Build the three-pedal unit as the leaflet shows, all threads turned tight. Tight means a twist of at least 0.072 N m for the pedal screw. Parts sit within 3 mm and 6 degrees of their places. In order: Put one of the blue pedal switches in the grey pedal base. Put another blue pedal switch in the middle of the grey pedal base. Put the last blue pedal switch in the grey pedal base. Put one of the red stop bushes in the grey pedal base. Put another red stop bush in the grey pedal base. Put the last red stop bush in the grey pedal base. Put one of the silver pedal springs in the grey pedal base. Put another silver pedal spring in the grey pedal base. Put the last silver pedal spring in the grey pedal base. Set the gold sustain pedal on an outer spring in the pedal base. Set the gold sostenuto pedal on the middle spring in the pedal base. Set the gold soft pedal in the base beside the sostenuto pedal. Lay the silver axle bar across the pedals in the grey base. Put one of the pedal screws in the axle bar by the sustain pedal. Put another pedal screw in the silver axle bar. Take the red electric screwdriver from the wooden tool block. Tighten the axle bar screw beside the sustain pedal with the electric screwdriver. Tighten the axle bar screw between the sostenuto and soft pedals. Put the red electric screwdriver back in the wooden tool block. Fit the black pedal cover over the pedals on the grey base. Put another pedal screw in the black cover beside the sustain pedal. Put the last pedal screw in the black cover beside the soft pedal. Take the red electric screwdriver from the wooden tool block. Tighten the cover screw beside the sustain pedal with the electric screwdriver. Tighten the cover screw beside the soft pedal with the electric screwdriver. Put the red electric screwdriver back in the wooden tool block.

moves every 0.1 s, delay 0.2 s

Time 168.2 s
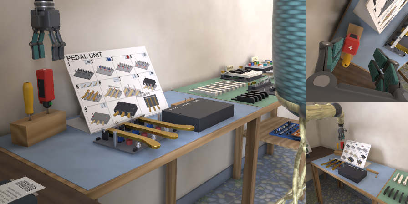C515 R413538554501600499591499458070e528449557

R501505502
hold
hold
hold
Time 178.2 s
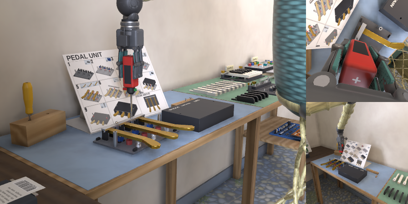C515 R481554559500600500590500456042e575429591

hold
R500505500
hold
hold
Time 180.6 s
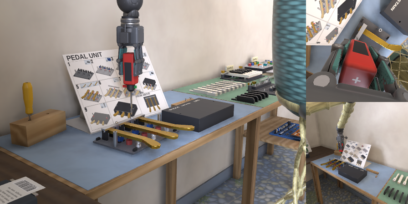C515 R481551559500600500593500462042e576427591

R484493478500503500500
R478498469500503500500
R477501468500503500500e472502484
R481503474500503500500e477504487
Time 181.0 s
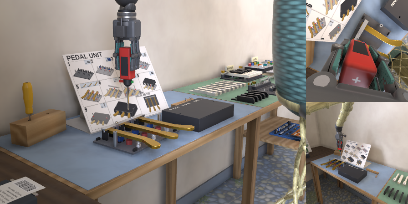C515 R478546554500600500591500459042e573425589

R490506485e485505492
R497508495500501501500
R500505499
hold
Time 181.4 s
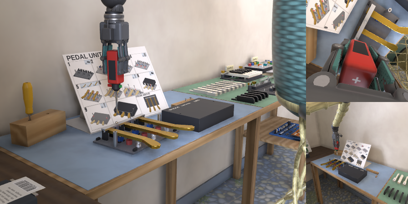C515 R470547543501600500590500456042e563426583

hold
hold
R500500500
R500502500
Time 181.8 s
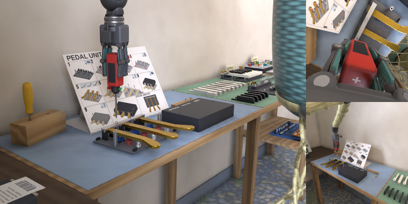C515 R470550543500600500590500456042e562427583

R500504499
R500504499
R500504500
R500503500
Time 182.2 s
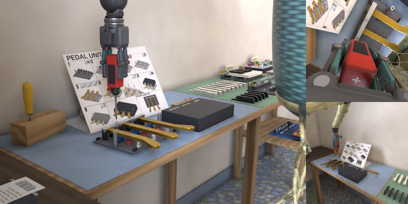C515 R469551543500600500590500456042e562427583

R500503499
R500504499
R500504499
R500499500
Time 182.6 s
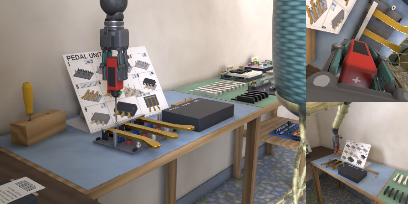C515 R470553543500600500590500456042e561428582

hold
hold
hold
hold
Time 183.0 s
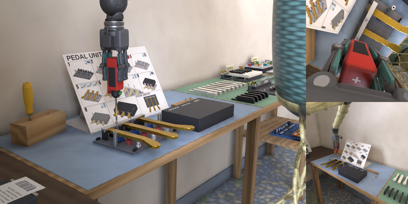C515 R470553543500600500590500456042e561428582

hold
hold
R500501500500500500500
R500503500
R500504499
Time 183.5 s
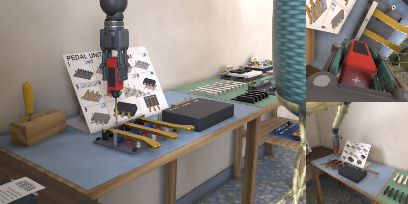C515 R470553543500600500590500456042e561428582

R500505499
hold
hold
hold
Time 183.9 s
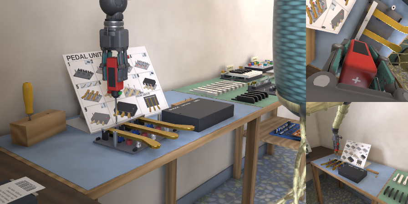C515 R469553543500600500590500456042e561428582

R500506500
hold
hold
hold
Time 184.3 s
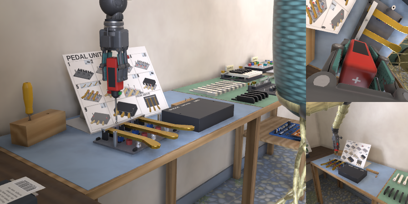C515 R469553543500600500590500456042e561428582

hold
hold
hold
hold
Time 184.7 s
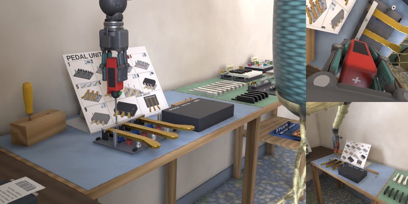C515 R469553543500600500590500456042e561429582

hold
hold
hold
hold
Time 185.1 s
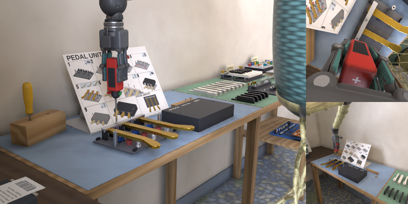C515 R469553543500600500590500456042e560429582

R500506499
hold
hold
R501505500
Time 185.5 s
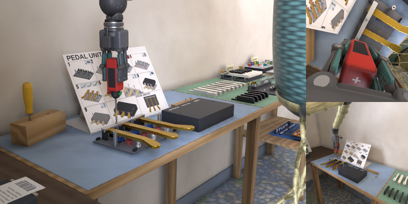C515 R469554543500600500590500456042e560429582

hold
R500505500
hold
R500506499
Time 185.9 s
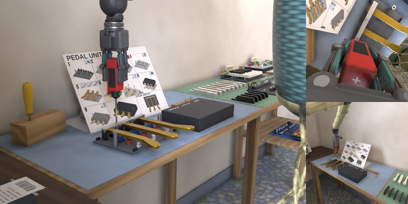C515 R470554543500600500590500456042e561429582

hold
hold
R500505500
hold
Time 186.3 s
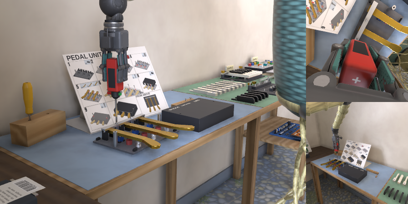C515 R469554543500600500590500456042e560429582

hold
R501506499
hold
hold
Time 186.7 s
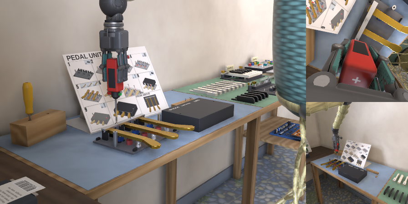C515 R469554543500600500590500456042e560429582

R500505500
hold
R500505500
hold
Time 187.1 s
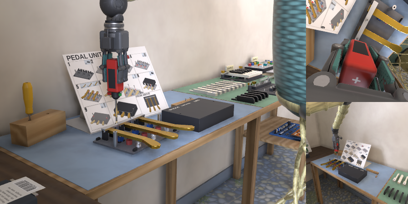C515 R469554543500600500590500456042e560429582

hold
hold
hold
R500506499
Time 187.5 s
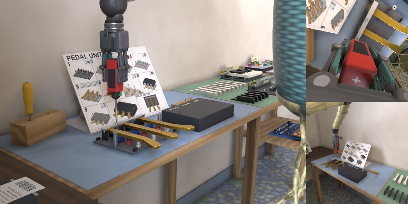C515 R469554543500600500590500456042e560429582

hold
hold
hold
hold
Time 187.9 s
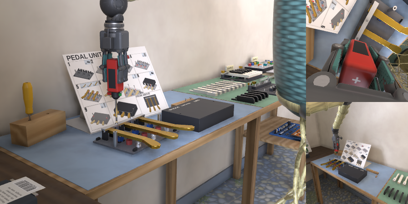C515 R470554543500600500590500457042e560429582

R500505500
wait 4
R500506500
hold
hold
hold
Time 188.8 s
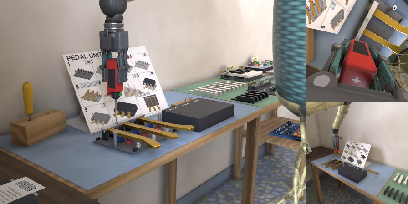C515 R469554543500600500590500457042e560429582

R500504500500498500500
R501502500500494500500
R501500499
R501497499500498500500
R500493499
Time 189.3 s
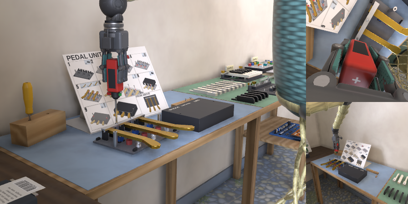C515 R469554543500600500591500459042e560429582

R500489500
R500486500
R500485500
R498485500e504495501
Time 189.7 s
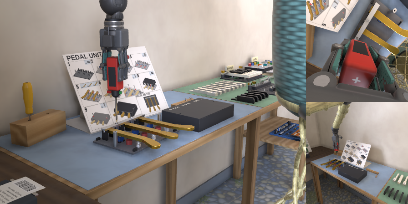C515 R470552543500600500592500462042e561428582

R493486501
R480490504500501500500
R466494506
R455496507500501500500e474516487
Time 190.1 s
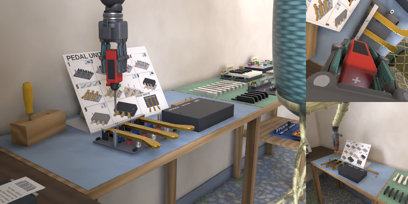C515 R468546543500600500592500462042e562425582

R450496508501502500500e472519485
R450496509
R450495509500502501500
R450495509
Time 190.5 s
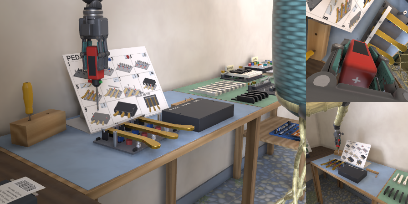C515 R450544546501600500592499460042e552431577

R449496509501502501500e470524477
R449496509501502501500
R451497509
R458497508501501501500
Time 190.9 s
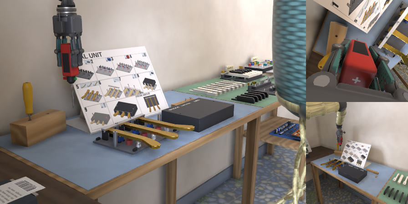C515 R431543550501600499591499458042e539441567

R467499505501502501500
R480504503
R492507502
R498505501
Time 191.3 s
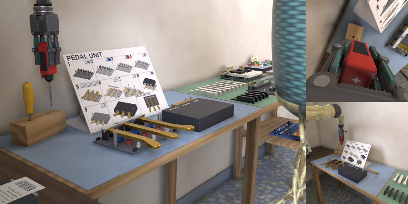C515 R410542554501600499590498456042e526452554

hold
hold
hold
R500503500
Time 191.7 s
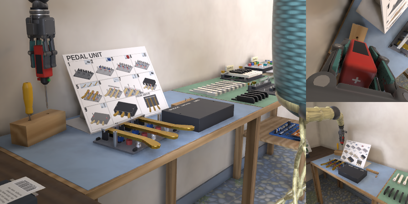C515 R408544555501600500589499455042e524455552

R500508500
R500511500
R500511500
R500511500e501511502
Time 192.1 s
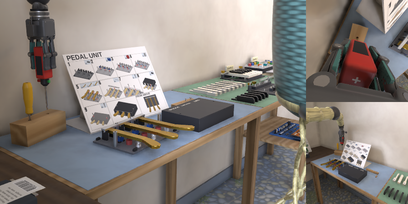C515 R408546554501600500589499455042e523456552

R501512500e500511502
R501516500
R500519500
R500522499
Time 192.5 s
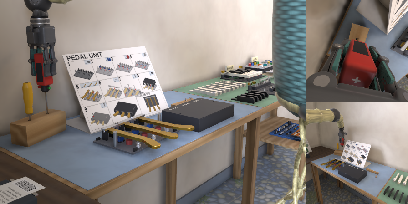C515 R408551554501600500589499455042e523460552

R500521499
R500516500
R501511500
R500506499
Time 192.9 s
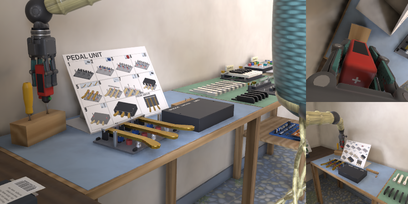C515 R408560554501600500590499455042e522466550

R500501499
hold
hold
R500500500500500501522
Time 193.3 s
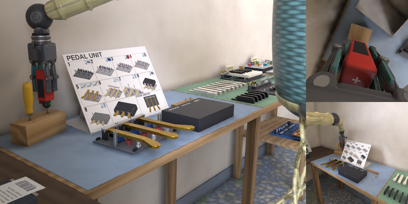C515 R408565554501600500589499455042e521468550

hold
R500500500500500500500
hold
hold
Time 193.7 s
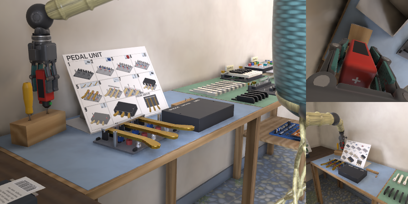C515 R408565555500600500589500455058e521468550

hold
R500497500
R500494500
R500488499
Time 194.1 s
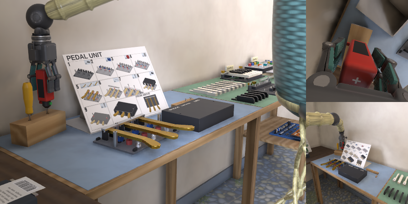C515 R408565555500600500589500455064e521468550

R500481499
R501475500
R501471500e504484505
R500473500e504487504
